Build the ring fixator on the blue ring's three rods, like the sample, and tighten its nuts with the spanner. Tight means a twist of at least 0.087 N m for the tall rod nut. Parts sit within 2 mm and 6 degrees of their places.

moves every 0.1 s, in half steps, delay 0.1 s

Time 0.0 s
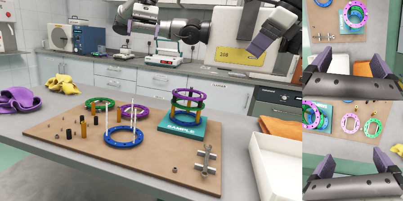C519 R493503446493595469400493499094e463490528 L572506384461589522551501586094e658511369

hold
L513500500
L531500499e533498498
L551500498e562486497
L564500498e574486499
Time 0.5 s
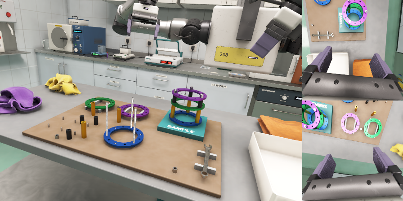C519 R493503446493595469400493499094e463490528 L578506384461589522551501586094e665510369

L560500498e564492502
L543500500e540502504
L522500500
hold
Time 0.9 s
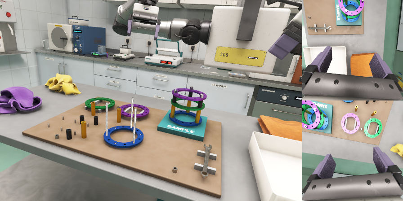C519 R493503446493595469400493499094e463491528 L588507384461589522551501586094e675510369

hold
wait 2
R497500499
R494500497497502499500
R487502493496506497500
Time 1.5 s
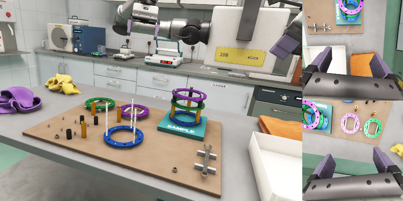C519 R492503445494595468400493499094e463491528 L588507384461589522551501586094e675510369

R482502491495508496500
R479502491495508496500
R476504488493508495500
R471506484492510493500e501524502 Le500498500
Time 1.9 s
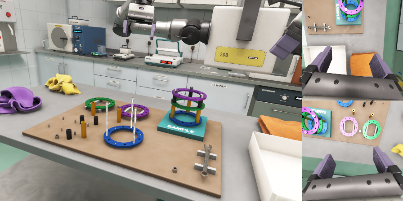C519 R488504443495594465400496505094e463493529 L588506384461589522551501586094e675510369

R467508481492512493500e501528497
R464508478490514494500e500528500
R463514477489514492500e502532495
R461516473491512491500e500534491
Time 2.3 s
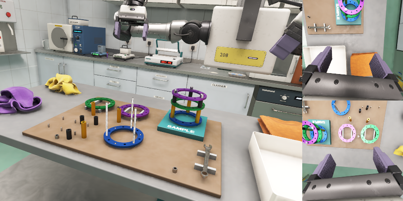C519 R480506438496591459401503515094e463500529 L588506384461589522551501586094e675509369

R461518469491512491500e499534489
R461520464489514492500e500534482
R462522461489512492500e500536478
R464524458490510494500e499536471
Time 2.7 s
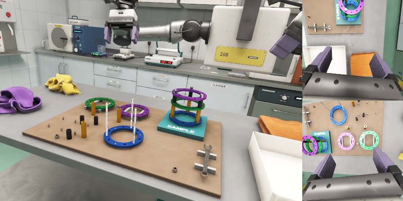C519 R472511431498588453403511524094e463507525 L588506384461589522551501586094e675509369

R468526451493510495500e497534468
R472524447493510495500e497530463
R475524443493508495500
R477524440495506498500e497522452
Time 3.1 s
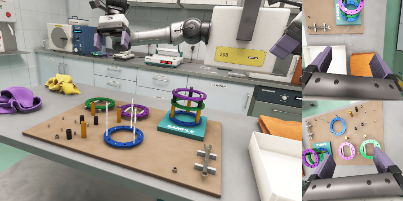C519 R465516420499585448406517529094e462514516 L588506384461589522551501586094e675509369

R483522437494504501500e497516452
R486520435495504503500e498512449
R489518436495502503500e498506449
R493512436496502505500e498500449
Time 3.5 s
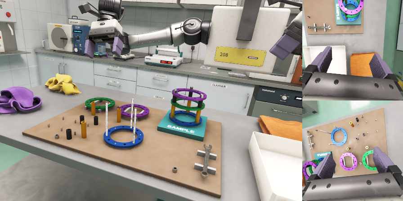C519 R462521406497584445406517531094e462516505 L588507384461589522551501586094e675509369

R496508437497502506500e499498451
R498504440497500508500e499490451
R498502445498500510500e500488453
R498500449498500510500e500486457
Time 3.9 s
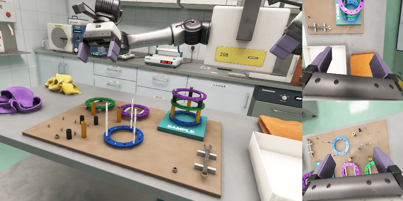C519 R461522392492582444406512531094e462515494 L588507384461589522551501586094e675509369

R497498452498500510500e501484459
R498494458498500510500e501482463
R498492462498500510500e502486470
R499494469500500509500e502488474
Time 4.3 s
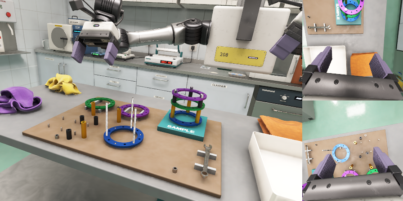C519 R461521383486581443405505531094e462511486 L588506384461589522551501586094e675509369

R500494475499500507500e501484477
R501494479498500505500e501486484
R499494485498500505500e501490488
R498498492
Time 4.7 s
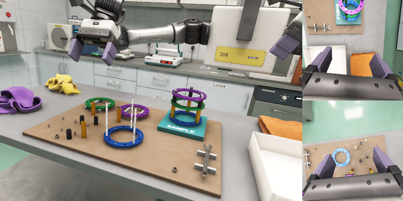C519 R461520378482580443405501531094e462509482 L588507384461589522551501586094e675509369

hold
R500500500
hold
hold
R497492490500500500460
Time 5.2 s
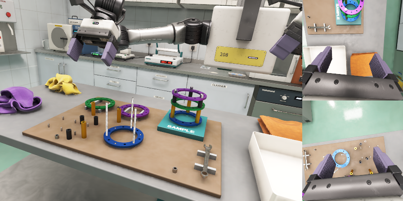C519 R461520378481580443405500531094e462509482 L588507384461589522551501586094e675509369

R493490479500498500460
R490506467501498502460
R489532465
R494558476500500500460
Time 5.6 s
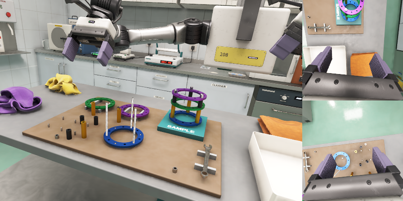C519 R459521372482580443405500530081e464510476 L588506384461589522551501586094e675509369

R497578490500502500460
R499592498500502500460
R500598500500500500466
R500598500
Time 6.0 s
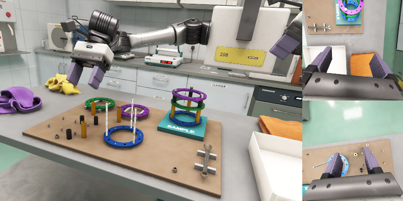C519 R458540370481580443405500531045e465517477 L588507384461589522551501586094e675509369

R500590500
R501568502
R501544502
R498522501
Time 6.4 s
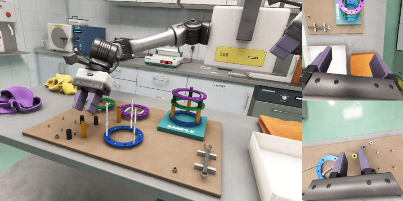C519 R459555371481580443405500531029e467522479 L588507384461589522551501586094e675509369

hold
hold
hold
R500516500
R500532500
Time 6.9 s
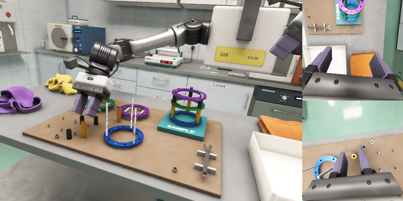C519 R458556371481580443405500531029e467523479 L588507384461589522551501586094e675509369

R500540500
R500536500
R498532501
R497524499
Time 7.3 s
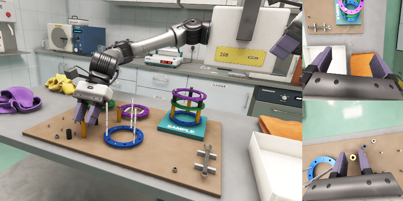C519 R458565371481580443405500531029e468526479 L588507384461589522551501586094e675509369

R500512500
hold
R500500500
R500500500500500500495
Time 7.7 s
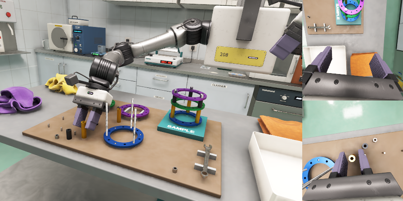C519 R458567371481580443405500531029e468527479 L588507384461589522551501586094e675509369

hold
hold
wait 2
R500500500500500500495
hold
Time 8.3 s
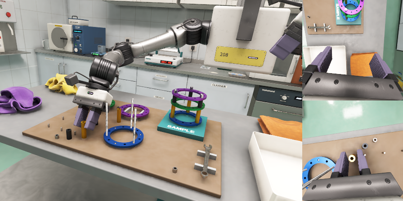C519 R458567371481580443405500531020e468527479 L588507384461589522551501586094e675509369

R500500500500500500495
hold
R500500500500500500496
hold
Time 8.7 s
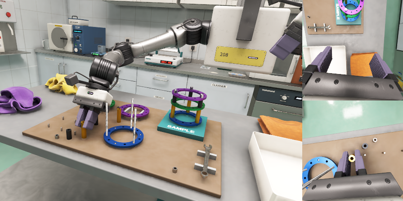C519 R458567371481580443405500531013e468527479 L588507384461589522551501586094e675509369

R500500500500500500496
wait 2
R500496500
R500472500
R500444500
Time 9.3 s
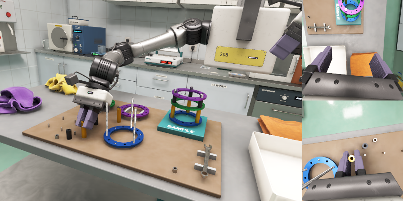C519 R458565371481580443405500531012e468526479 L588507384461589522551501586094e675509369

R505420502
R514410509
R532412517500502500500e486464512
R551426528500504500500e486466516
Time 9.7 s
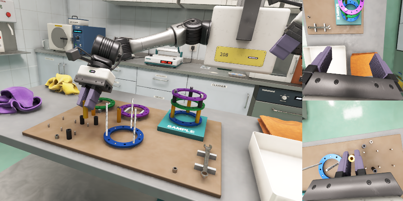C519 R462547373481580443405500531012e465519480 L588506384461589522551501586094e675509369

R566446535500504500500e490480519
R578462541500504500500
R582474545500506500500
R582480545
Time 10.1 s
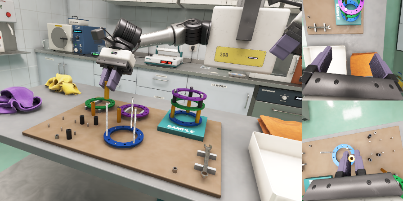C519 R477537381478580443406499535012e463516484 L588507384461589522551501586094e675509369

R575484540501504497500
R565490534501504497500
R543504522
R522516511
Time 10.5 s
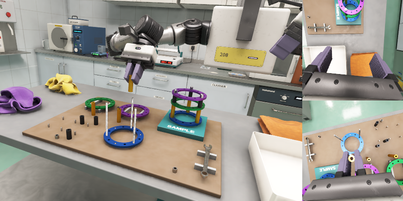C519 R491535388478580444407500537012e463517485 L588506384461589522551501586094e675509369

R506514503
hold
hold
R499504485
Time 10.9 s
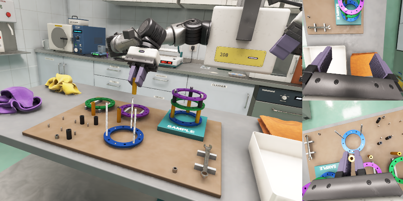C519 R492536389478580444407500537012e464517485 L588506384461589522551501586094e675509369

R497508472
R498508479
R498506492
R498508501
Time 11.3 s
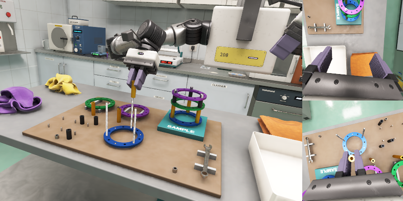C519 R491538385478580444407500537012e465519482 L588506384461589522551501586094e675509369

R498514501
R500532500
R500554500
R500568500
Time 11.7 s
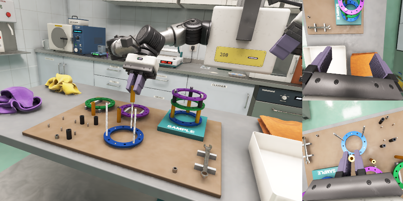C519 R491545385478580444407500537012e465521483 L588506384461589522551501586094e675509369

R501576502
R500574500e506522508
R500568500e507518505
R500548500
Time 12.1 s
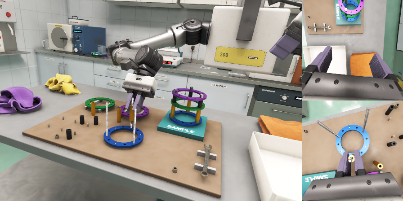C519 R491561385478580444407500537012e467526485 L588506384461589522551501586094e675509369

R501528502
R500512500501500502500
R500504500
hold
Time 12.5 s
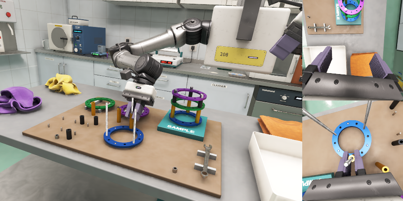C519 R491564385477580444407500537012e467528485 L588507384461589522551501586094e675509369

hold
R500502500500500500517
hold
hold
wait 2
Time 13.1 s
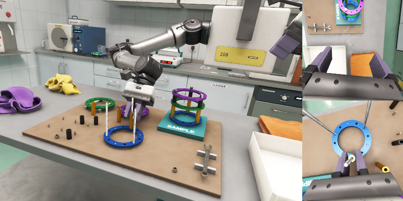C519 R491564385477580444407500537028e467528485 L588507384461589522551501586094e675509369

hold
R501494506
R507484517
R511474530
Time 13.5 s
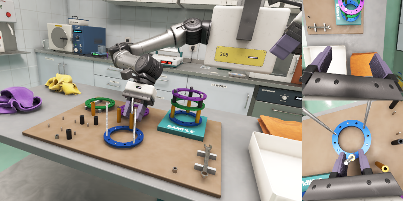C519 R492563387477580444407500537029e467527486 L588506384461589522551501586094e675509369

R516470539
R511462535
R503452519500502500500
R488458511502508499500
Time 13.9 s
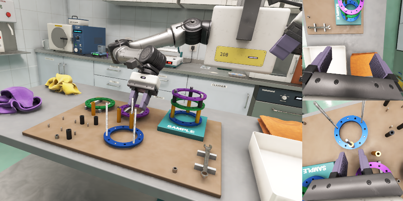C519 R494554393477580444407500538029e465523490 L588507384461589522551501586094e675509369

R468480512504516498500
R453504518504522498500
R442522523505526497500
R446524522505526497500
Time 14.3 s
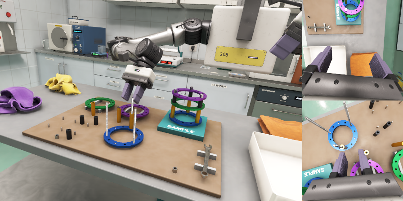C519 R485554397471582451414500551029e464521494 L588507384461589522551501586094e675509369

R461518516504518498500
R480510508502510499500
R493504504
hold
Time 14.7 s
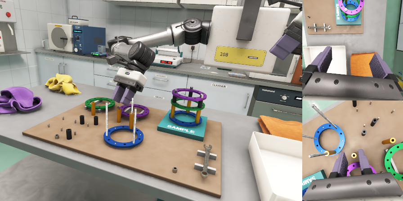C519 R479557399467583455419500559029e463521496 L588507384461589522551501586094e675509369

hold
R500516500
R500532500
R500538500
R500536500e502506499
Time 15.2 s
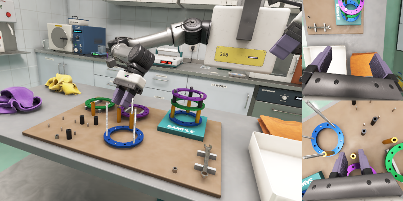C519 R479561399467583455419500559029e464523496 L588507384461589522551501586094e675509369

R500532500
R498522501
R500512500
hold
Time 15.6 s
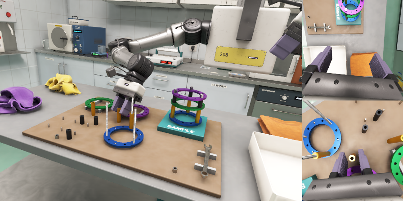C519 R479567399467583455419500559029e464524496 L588506384461589522551501586094e675509369

hold
R500500500500500500495
hold
hold
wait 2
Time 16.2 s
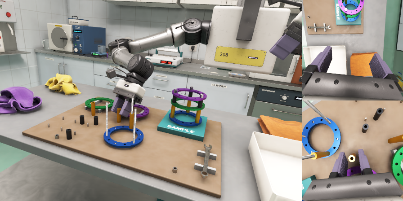C519 R479567399467583455419500559025e464524496 L588507384461589522551501586094e675509369

R500500500500500500495
hold
R500500500500500500495
hold
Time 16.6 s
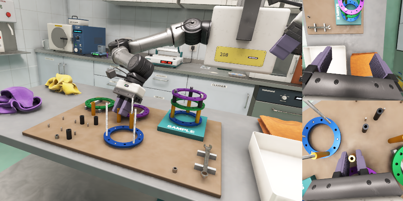C519 R479567399467583455419500559015e464524496 L588507384461589522551501586094e675509369

R500500500500500500496
hold
R500500500500500500496
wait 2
R500494500
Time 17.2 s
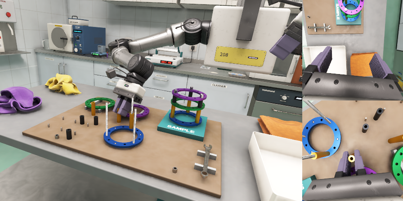C519 R479567399467583455419500559013e464524496 L588507384461589522551501586094e675509369

R500464500
R500430500
R497406499
R499396498
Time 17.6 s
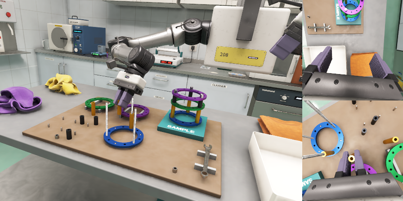C519 R479554399467583455419500559013e463520496 L588507384461589522551501586094e675509369

R505404493
R510422481
R524450456
R536472431e518512414
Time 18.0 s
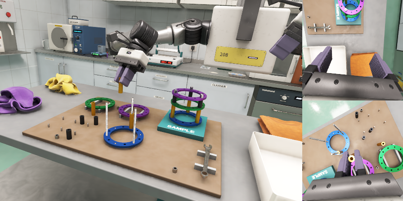C519 R481537395467583455419500559013e463517488 L588507384461589522551501586094e675509369

R547486412e528514397
R552488405e535512394
R551492408498498501500
R546494420
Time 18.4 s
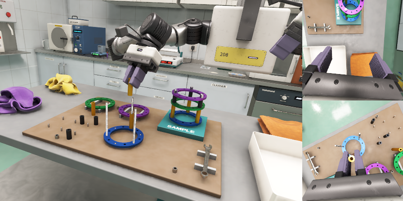C519 R492535375467583455419500558013e470519465 L588507384461589522551501586094e675509369

R530506446500498500500
R516516474
R504514491
hold
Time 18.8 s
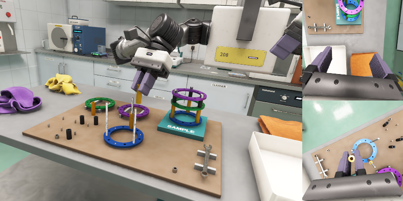C519 R496537367468583455418500557013e474521458 L588507384461589522551501586094e675509369

R500502500
hold
hold
hold
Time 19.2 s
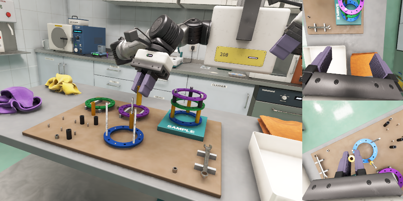C519 R496537367468583454418500557013e474521458 L588507384461589522551501586094e675509369

R494502488
R488506477497500499500
R491506482
R496506493
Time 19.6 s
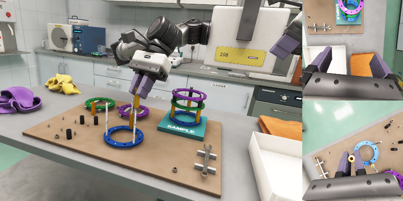C519 R495538364468583454418501558013e475521457 L588506384461589522551501586094e675509369

R500510500
R500516500
R500532500
R500552500
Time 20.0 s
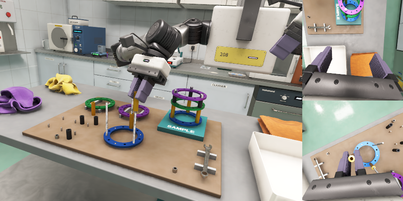C519 R495542364468583453418501557013e475523457 L588506384461589522551501586094e675509369

R500568500
R500576500
R500574500
R500566500
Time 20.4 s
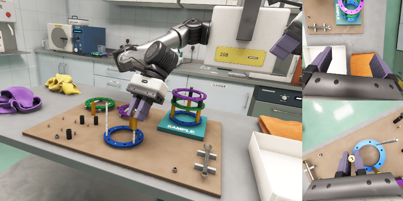C519 R495557364468583454418501558013e477529460 L588507384461589522551501586094e675509369

R500548500
R501528502
R500512500
R500504500
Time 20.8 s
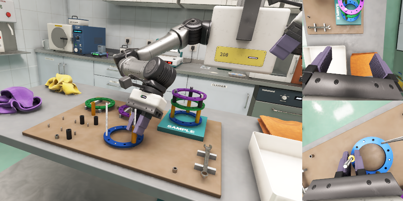C519 R495564364468582453418501557013e478532461 L588507384461589522551501586094e675509369

hold
hold
R500500500500500500517
hold
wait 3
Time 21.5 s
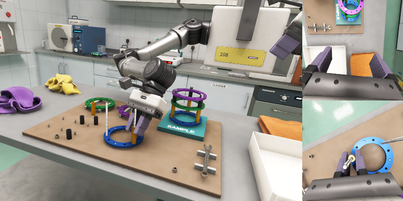C519 R495564364468582453418501557025e478532461 L588507384461589522551501586094e675509369

hold
R500482500
R500448500
R500418500
